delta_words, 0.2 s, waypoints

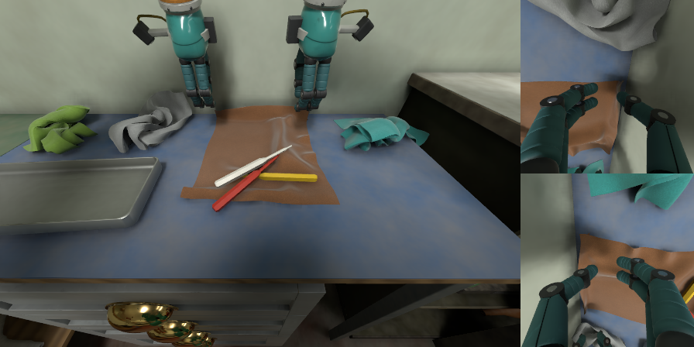R 85 144 384, -1 97 25, 13 25 -96, 26, tips 0 -22 146, 12 21 147, -12 21 147. L -115 146 408, -1 95 30, -4 -30 95, 26, tips 0 22 146, 12 -21 147, -12 -21 146. Base. Head 0 43. Camera 1048, 0 68 73, 100 0 0

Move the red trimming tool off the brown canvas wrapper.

R left 37 up 14 near 72 tipnear 7 ccw 16 tipright 3 open 1t500501500i500500500m500500500 L left 43 up 13 near 37 tipnear 6 ccw 10 tipright 2 close 1t500500500i500500500m500500500 B499500500
